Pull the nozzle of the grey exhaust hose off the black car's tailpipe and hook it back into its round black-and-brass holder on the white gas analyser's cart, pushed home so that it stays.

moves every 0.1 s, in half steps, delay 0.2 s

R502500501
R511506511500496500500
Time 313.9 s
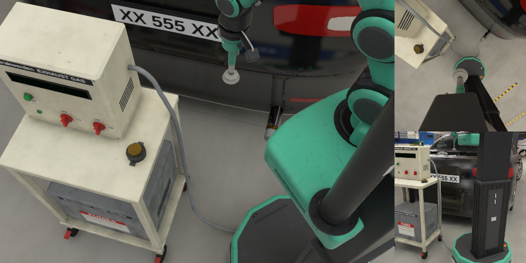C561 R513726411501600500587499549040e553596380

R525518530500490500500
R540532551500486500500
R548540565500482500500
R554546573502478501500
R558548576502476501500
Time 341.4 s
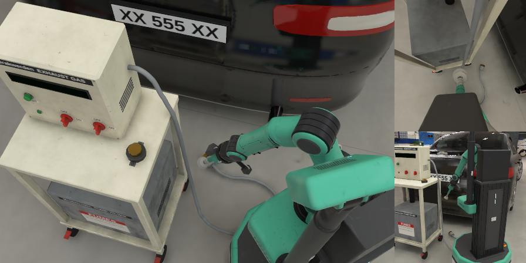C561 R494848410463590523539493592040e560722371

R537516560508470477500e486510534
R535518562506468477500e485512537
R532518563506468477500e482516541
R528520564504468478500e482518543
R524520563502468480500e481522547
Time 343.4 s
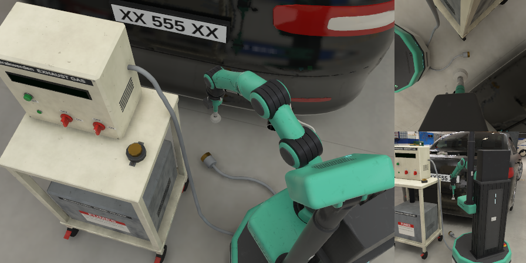C561 R504869466500600500440500580040e542754413

R500502500
R501508498e500510500
R502518499e500518500
R502524499e500526500
R502530501e500534500
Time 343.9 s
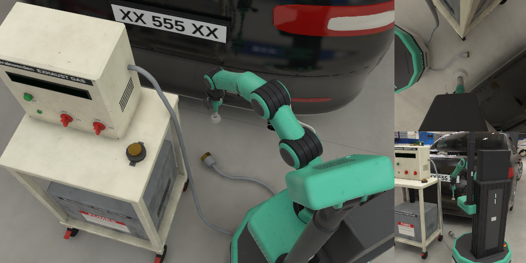C561 R504871466500600500440500580040e542756413

R500538500e500542500
R500544500e499546502
R500550500e497548503
R502548499e499546502
R502544499e500544500
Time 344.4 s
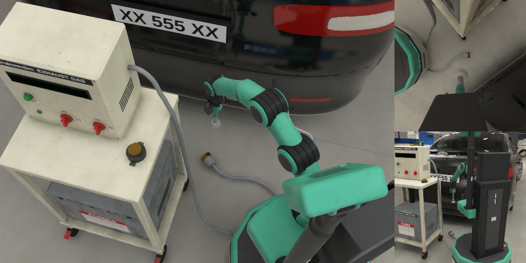C561 R504882466500600500440500580040e541767414

R502542501e500544500
R502542501e499544502
R502540501e500542500
R500538500e500540500
R501538498e500540500
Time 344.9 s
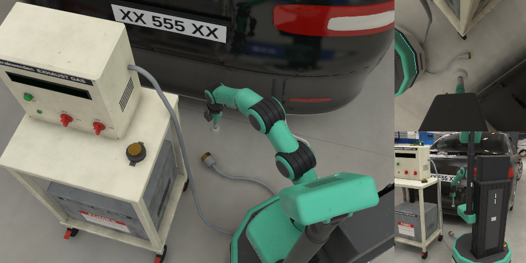C561 R504894466500600500440500580040e541779414

R501538498e500540500
R502538499e500540500
R502536501e500540500
R502536501e500540500
R500536500e500540500
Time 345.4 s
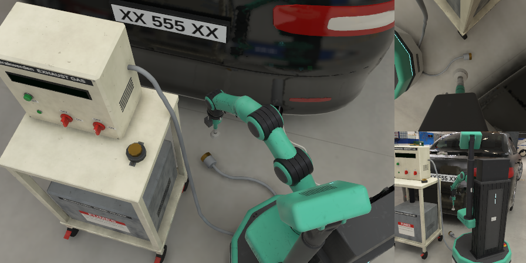C561 R504905466500600500440500580040e541789414

R500538500e500540500
R500538500e500540500
R502538501e500540500
R502538499e500540500
R502540499e500542500
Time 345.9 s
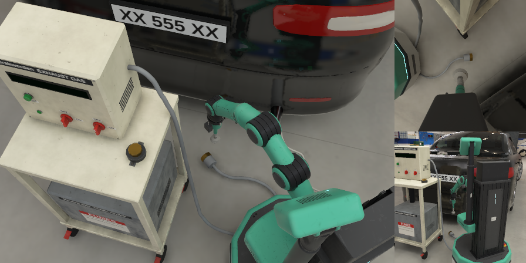C561 R504915466500600500440500580040e541800414

R500540500e500542500
R500538500e500540500
R500536500e500538500
R500536500e500538500
R500538500e500540500
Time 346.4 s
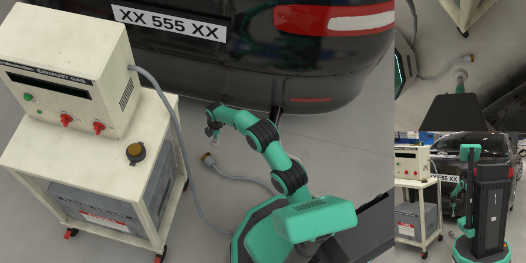C561 R504926466500600500440500580040e541811414

R502540499e500540500
R502536499e500538500
R500534500e500538500
R500538500e500540500
R500538500e500540500
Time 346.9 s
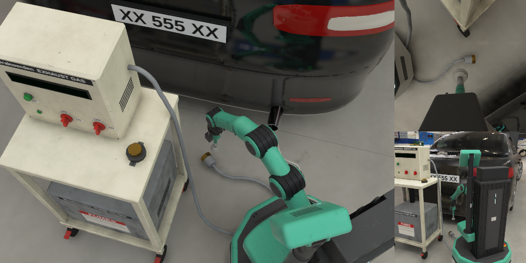C561 R504936466500600500440500580040e541821414

R502538501e500540500
R502538501e500540500
R500538500e500540500
R500536500e500538500
R500532500e501536498
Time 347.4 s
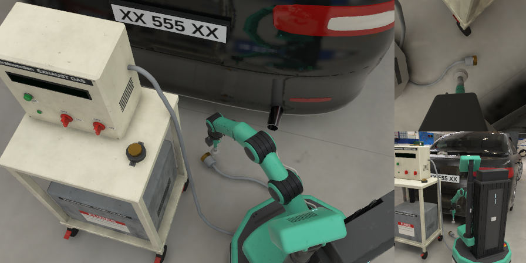C561 R504947466500600500440500580040e541832414

R500526500e503532497
R500518500e503524497
R500510500e502514499
hold
hold
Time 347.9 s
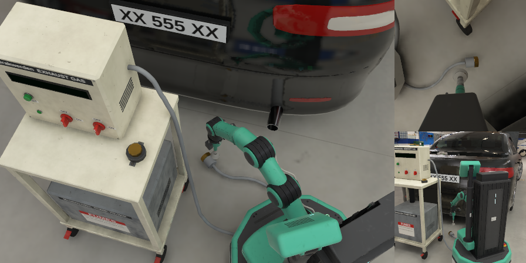C561 R504953466500600500440500580040e542839413

R495520511500498500500
R489544524
R485564531500498500500
R483572533501498502500
R484582527501496502500
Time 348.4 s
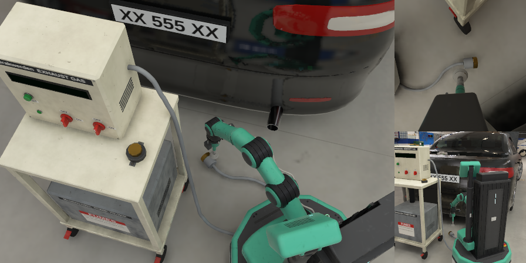C561 R502962470501600500439501579040e539847417

R487584523
R491576516
R495564511
R496548505
R499536502
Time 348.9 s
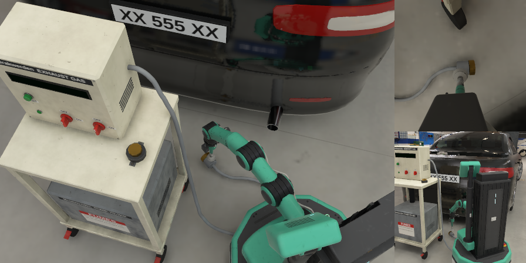C561 R499982476500600499438500578040e536867423

R499518502
hold
hold
hold
hold
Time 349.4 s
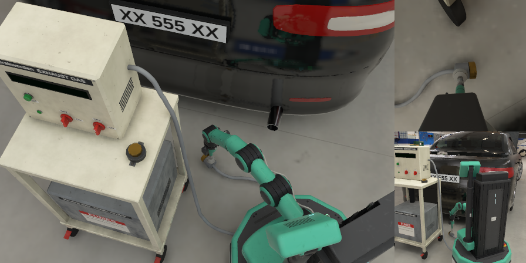C561 R499987476500600500438500578040e536871424

hold
hold
R500496500
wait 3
R500506500
R499512502
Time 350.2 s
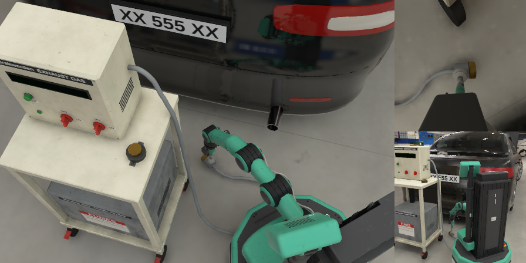C561 R499987476500600500438500578040e536871424

R499514502
R499514502
R500516500
R500516500
R500514500
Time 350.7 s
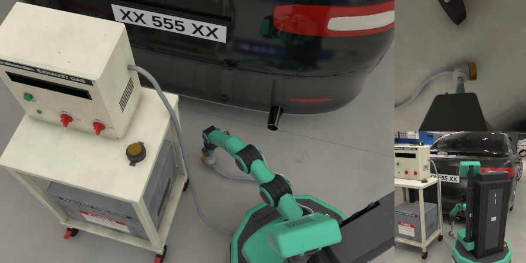C561 R498991476500600500438500578040e535875424

R500508500
R500504500
hold
R501502498500500500460
hold
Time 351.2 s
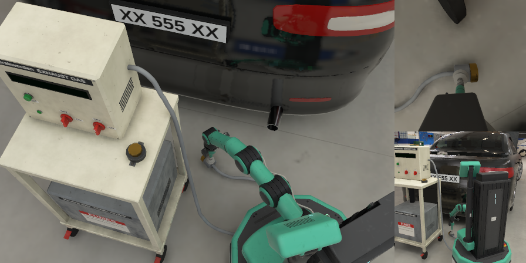C561 R498993476500600500438499578040e535877424

hold
hold
hold
hold
R500498500
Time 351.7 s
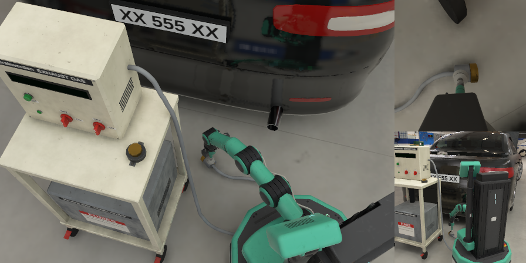C561 R498993476499600501438499578000e535877424

hold
hold
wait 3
R502496501
R502488501
R500474500
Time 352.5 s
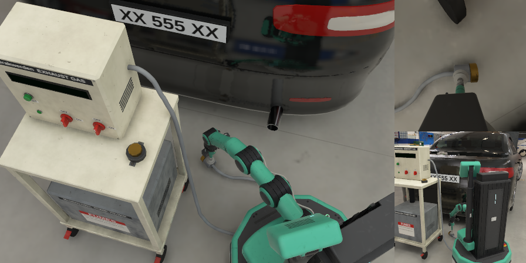C561 R498993476499600501438498578000e535876424

R501462498
R501452498497498497500
R501450498
R500458500
R501470498
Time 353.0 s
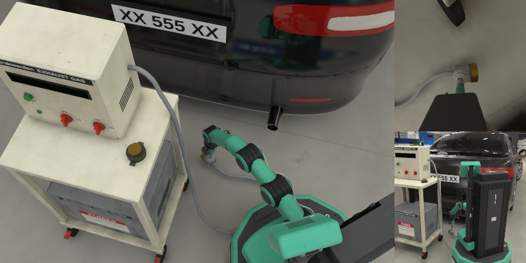C561 R498984476499600501437498578000e536867423

R501482498495500496500
R500492500
hold
hold
hold
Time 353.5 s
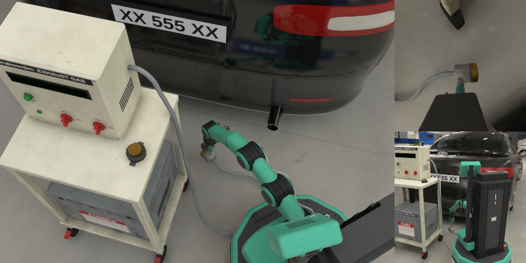C561 R498978476500600500437500578000e536865423

hold
R502504499
hold
hold
R500500500
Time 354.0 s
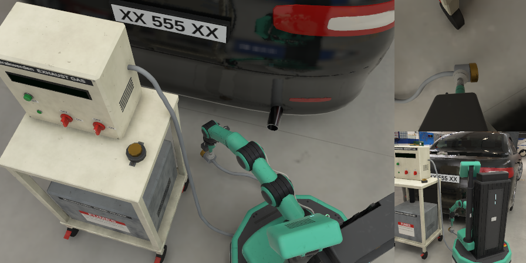C561 R498978476500600500438500578000e536865423

hold
R500498500498500499500
R496486505501498502500
R493472510505498504500
R490460514509496505500
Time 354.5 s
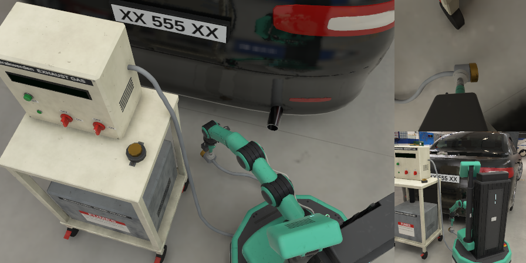C561 R498977477499600501437499578000e536864423

R490456514509496505500
R486450519509496507500
R486446521510496507500
R483440522512496508500
R483436524514496508500
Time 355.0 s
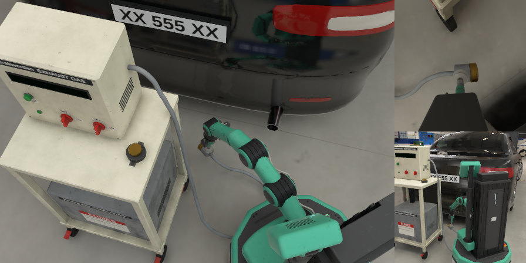C561 R495965481492599511436486575000e538853420

R480434526514496508500
R481434524514496508500
R480432526514496508500
R480432526514496508500
R480432526512496508500
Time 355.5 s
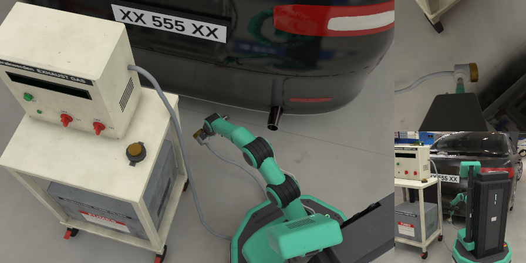C561 R490947488482595526435469570000e541841415

R480434526512496508500
R480434526514496508500
R480434526514498508500
R481438524512498508500
R483442522512496508500
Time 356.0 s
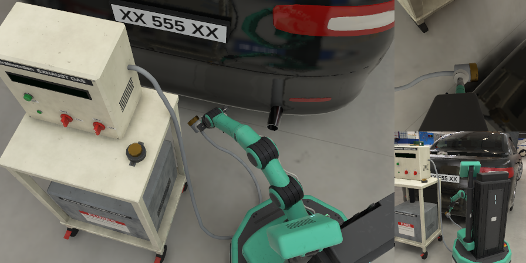C561 R485929494473588538437454563000e544834411

R484448520511496505500
R486452519511498505500
R487460515509498505500
R488464513507498504500
R490468512506500502500
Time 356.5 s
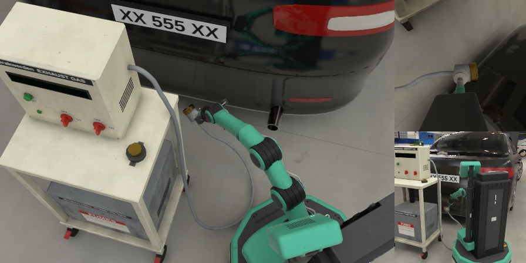C561 R480916499466581547439443555000e546830408

R493474510504500501500
R496486507
R499496504
hold
hold
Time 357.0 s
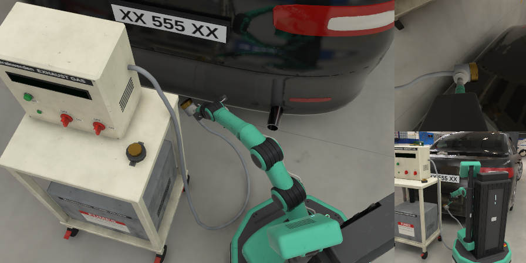C561 R479911501464579550441439553000e546829407

hold
hold
hold
hold
hold
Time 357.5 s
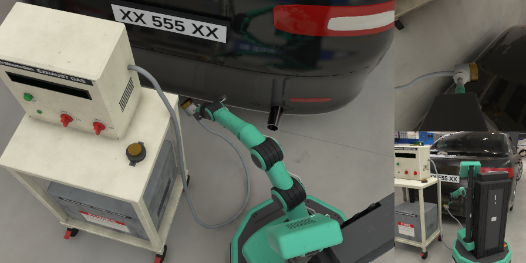C561 R479911501464579550441440553000e546829407

hold
R500498500
R500494500
R500486500e500482500
R499478502e501474498
R501472502e502468501
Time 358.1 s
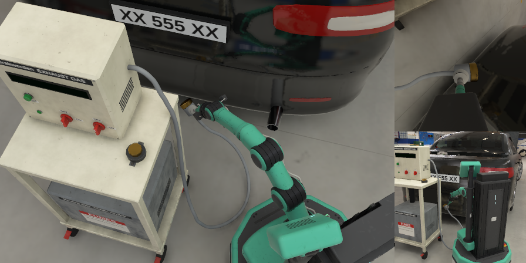C561 R479909501464579550441440553000e546827407

R502470501e500464500
R500458500e501454498
R499452502e501450498
R499446502e501448498
R502442501e503448497
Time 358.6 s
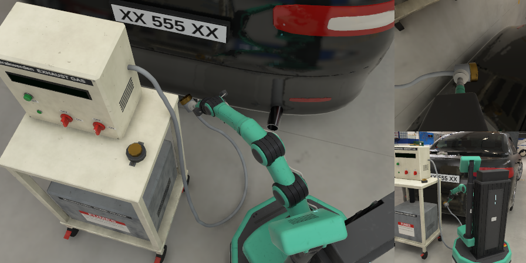C561 R479899501464579550441439553000e546816407

R500444500e504450495
R499454502e501454498
R499456502e501454498
R502456501e501454498
R502452501e503454497
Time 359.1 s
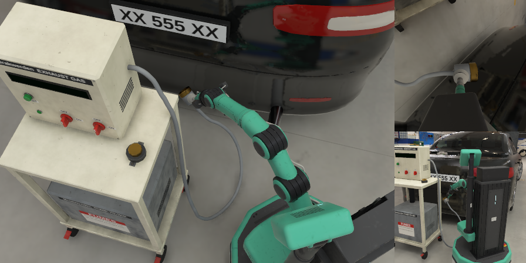C561 R479885501464579550441440553000e546804407

R500458500e501456498
R499458502e501456498
R499456502e501454498
R499456502e502454499
R500456500e503454497
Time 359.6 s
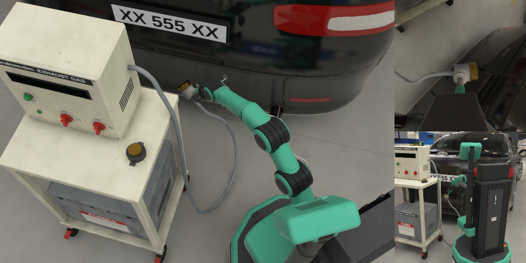C561 R479873501464579550441439553000e546792407

R500458500e501456498
R502456501e501456496
R501458502e502458499
R499460502e501458498
R499458502e501456498
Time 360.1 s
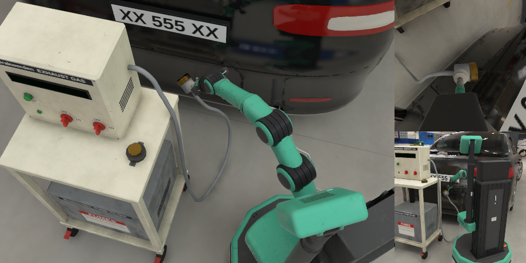C561 R479861501464579550441439553000e546780407

R500458500e501454498
R500454500e503454497
R500458500e501456496
R499458502e501456498
R501460502e501456498
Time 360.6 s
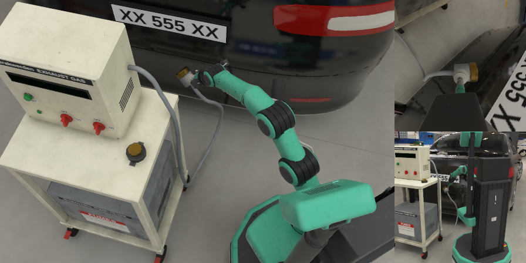C561 R479850501464579550441439553000e546769407

R501460502e503456497
R502458501e503456497
R500460500e501456496
R499458502e501456496
R499458502e501456496
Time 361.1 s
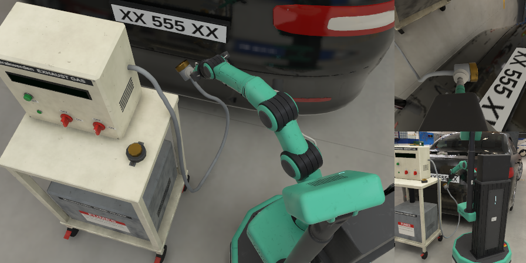C561 R479838501464579550441439553000e546757407

R499458502e501456496
R500458500e501456496
R500462500e501456496
R499466502e501458498
R501474502e500464500
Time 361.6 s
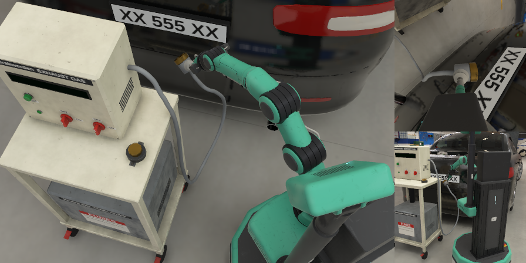C561 R479827501464579550441439553000e546746407

R501482502e501474498
R500490500
hold
R499498502
hold
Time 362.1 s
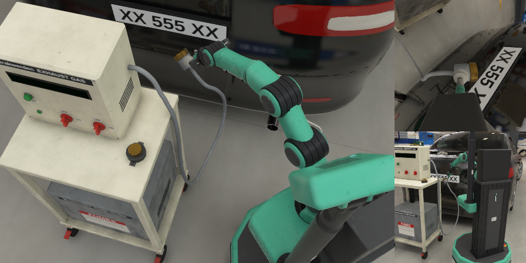C561 R479824501464579550441439553000e546741407

hold
hold
hold
hold
hold
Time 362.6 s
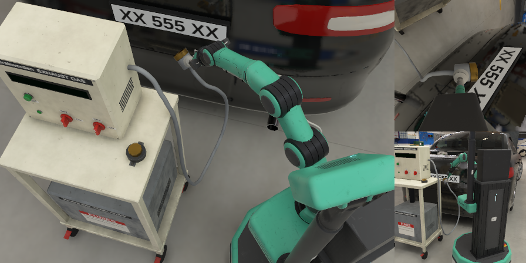C561 R479823501464579550441439553000e546741407

hold
hold
hold
hold
hold
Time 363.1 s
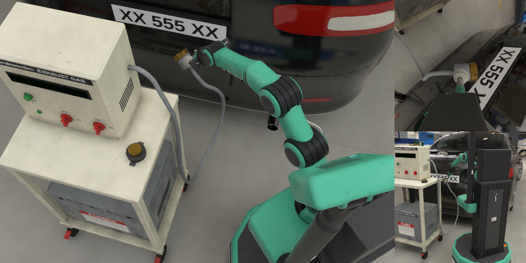C561 R479823501464579550441439553000e546741407

hold
hold
hold
hold
hold
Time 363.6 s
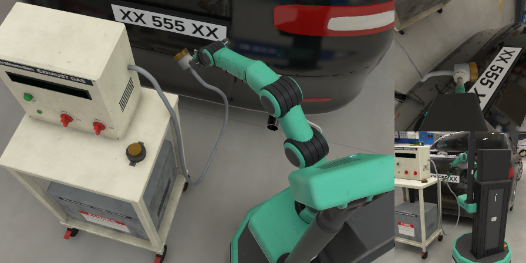C561 R479823501464579550441439553000e546741407

hold
hold
hold
hold
hold
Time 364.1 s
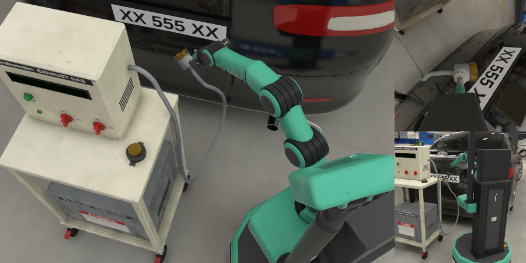C561 R479823501464579550441439553000e546741407

hold
hold
hold
hold
hold
